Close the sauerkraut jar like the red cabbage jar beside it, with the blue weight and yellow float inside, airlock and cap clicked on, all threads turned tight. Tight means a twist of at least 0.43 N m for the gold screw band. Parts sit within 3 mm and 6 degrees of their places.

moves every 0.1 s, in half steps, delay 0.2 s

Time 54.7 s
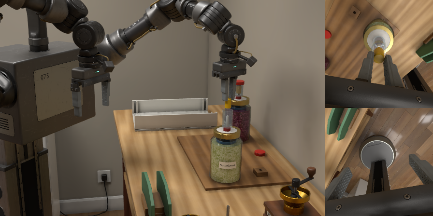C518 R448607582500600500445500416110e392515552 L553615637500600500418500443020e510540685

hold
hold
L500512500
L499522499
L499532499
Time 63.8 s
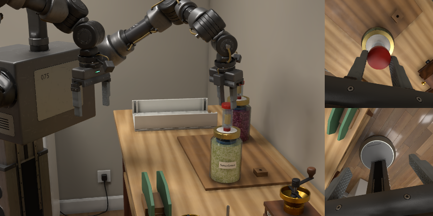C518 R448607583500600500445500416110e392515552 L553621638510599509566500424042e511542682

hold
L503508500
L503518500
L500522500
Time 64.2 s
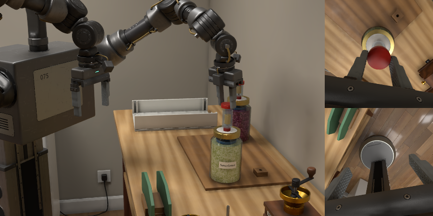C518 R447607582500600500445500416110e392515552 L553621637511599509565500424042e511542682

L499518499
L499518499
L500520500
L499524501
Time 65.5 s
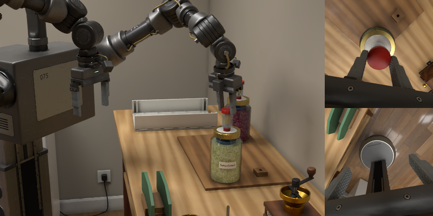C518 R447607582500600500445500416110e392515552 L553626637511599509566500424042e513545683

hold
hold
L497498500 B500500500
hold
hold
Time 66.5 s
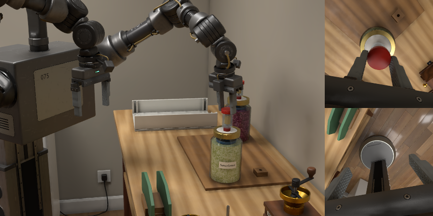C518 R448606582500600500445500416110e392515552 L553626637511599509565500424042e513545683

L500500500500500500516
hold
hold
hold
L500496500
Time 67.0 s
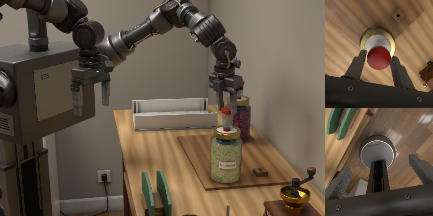C518 R447606582500600500445500416110e392515552 L553626637511599509565500424054e513545683

L499478499
L497458500
L492438503e473464496
L483430509e462450502
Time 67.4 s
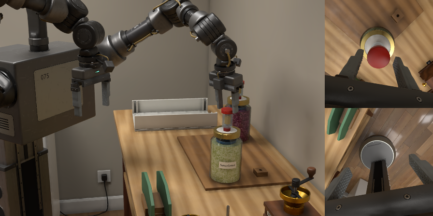C518 R448607582500600500445500416110e392515552 L553623637511599509566500424058e513544683

L463440520e466448526
L442458533e478458551
L431480541e482466567
L431494544e479468564
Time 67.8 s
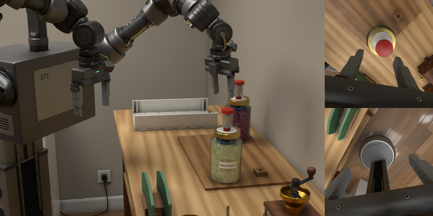C518 R447606582500600500445500416110e392515552 L548611640511599509565500424058e506536684

L441500534e482476552
L458500523e490488535
L477500509
hold
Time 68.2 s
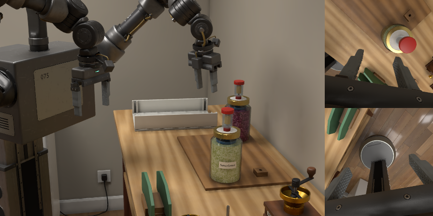C518 R447606583500600500445500416110e392515552 L535609647512599509565499424058e502529697

L500500500
hold
hold
hold
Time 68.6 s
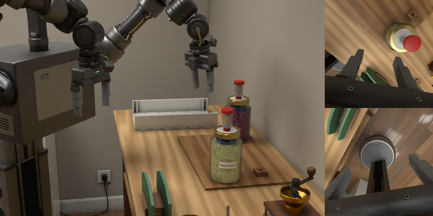C518 R448607582500600500445500416110e392515552 L533609648511599509566500424058e502529699

hold
hold
L499502501
hold
hold
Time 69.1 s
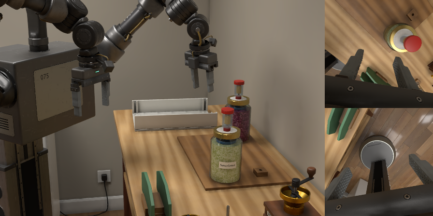C518 R447607582500600500445500416110e392515552 L533609648511599509566500424058e502529699

L499498499
hold
hold
L500500500
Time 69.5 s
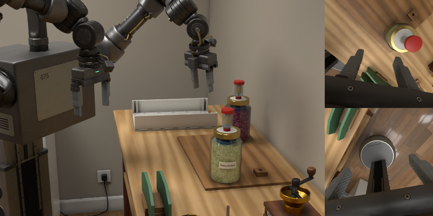C518 R447606582500600500445500416110e392515552 L533609648511599509566500424058e502529699

hold
hold
hold
hold
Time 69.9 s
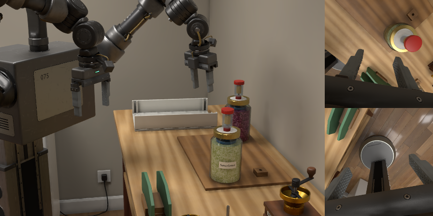C518 R447607582500600500445500416110e392515552 L533609648511599509566500424058e502529699

hold
hold
hold
hold
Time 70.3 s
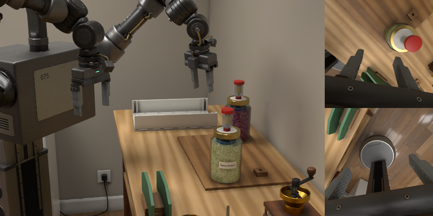C518 R447607582500600500445500416110e392515552 L533609648511599509566500424058e502529699

done
